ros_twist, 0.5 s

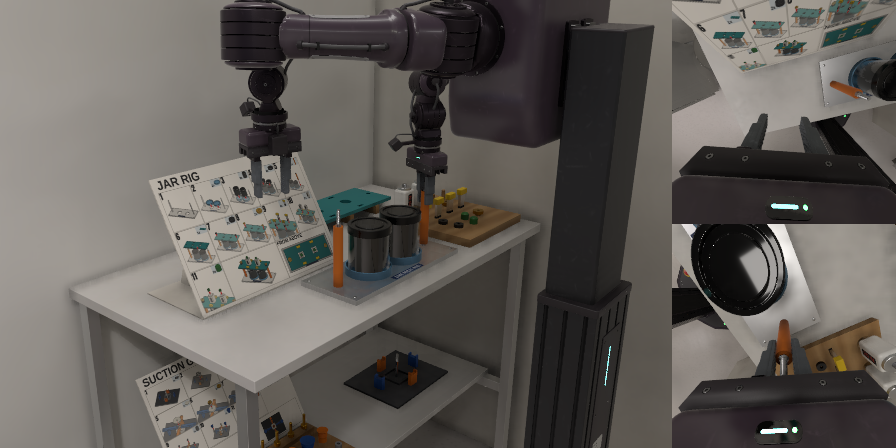R 395 -227 113, 0 0 -100, 93 -37 0, 20. L 425 267 243, 0 -1 -100, -34 -94 0, 46. Base. Camera -566 1230 653, 61 -72 -33, -76 -65 0

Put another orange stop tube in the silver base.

right_twist: {linear: {x: 0.000, y: -0.001, z: -0.010}, angular: {x: 0.00, y: 0.00, z: 0.00}}
right_gripper: {position: 0.034}
left_twist: {linear: {x: 0.000, y: 0.000, z: 0.000}, angular: {x: 0.00, y: 0.00, z: 0.00}}
left_gripper: {position: 0.046}
cmd_vel: {linear: {x: 0.000, y: 0.000}, angular: {z: 0.000}}
